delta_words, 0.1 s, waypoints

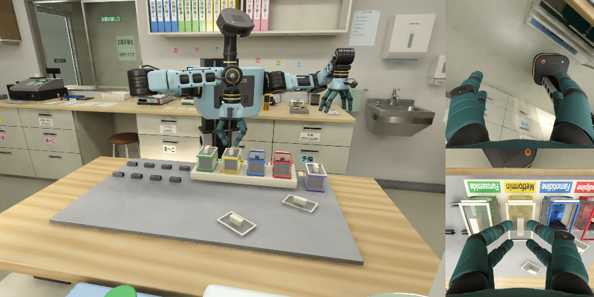R 32 276 856, 0 100 -1, 98 -1 -18, 21, tips 18 -18 131, 19 19 131, -19 19 131, -19 -19 131. L 511 217 1147, 0 100 0, -94 0 -33, 112, tips 19 66 131, 19 -66 131, -19 -66 131, -19 66 131. Base. Camera 1281, 0 34 94, 100 0 0

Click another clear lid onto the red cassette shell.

R up 3 tipaway 0 close 1t500500500i500499500m500500500r500500500 L right 0 tipaway 0 B500500500
